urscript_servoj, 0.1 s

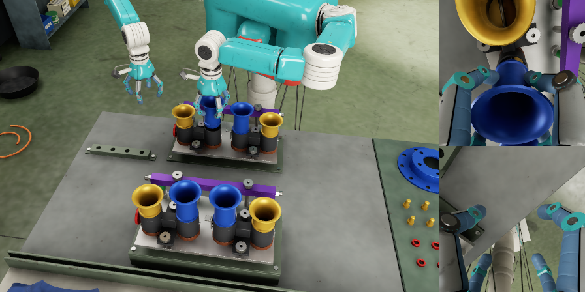R joints 92 56 -89 104 -83 76 36, 456 -196 144, 0 0 -100, -88 -48 0, 81, tips 0 -47 123, 47 0 123, 0 47 123, -47 0 123. L joints 92 38 -74 98 -84 89 -38, 435 79 189, -1 0 -100, -44 -90 0, 44, tips 0 28 122, 28 0 122, 0 -29 122, -29 0 122. Torso joints 435. Base. Camera 1160 652 916, -58 -43 -69, -60 80 0
servoj([1.6016, 0.9752, -1.5449, 1.8172, -1.4402, 1.3217, 0.6325]) # right
rq_move(91) # right
set_thumb([0.000, -0.047, 0.123]) # right
set_index([0.047, 0.000, 0.123]) # right
set_middle([0.000, 0.047, 0.123]) # right
set_ring([-0.047, 0.000, 0.123]) # right
servoj([1.5970, 0.6674, -1.2895, 1.7110, -1.4608, 1.5616, -0.6640]) # left
rq_move(167) # left
set_thumb([0.000, 0.028, 0.122]) # left
set_index([0.028, 0.000, 0.122]) # left
set_middle([0.000, -0.029, 0.122]) # left
set_ring([-0.029, 0.000, 0.122]) # left
set_torso([0.435])
set_base([0.000, 0.000, 0.0000])

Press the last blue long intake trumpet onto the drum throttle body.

set_index([0.047, 0.000, 0.122]) # right
set_middle([0.000, 0.048, 0.123]) # right
servoj([1.5937, 0.6623, -1.2958, 1.7118, -1.4663, 1.5615, -0.6601]) # left
rq_move(196) # left
set_thumb([0.000, -0.005, 0.100]) # left
set_index([-0.017, 0.000, 0.086]) # left
set_middle([0.000, 0.017, 0.087]) # left
set_ring([0.016, 0.000, 0.088]) # left
set_base([0.000, 0.000, 0.0003])
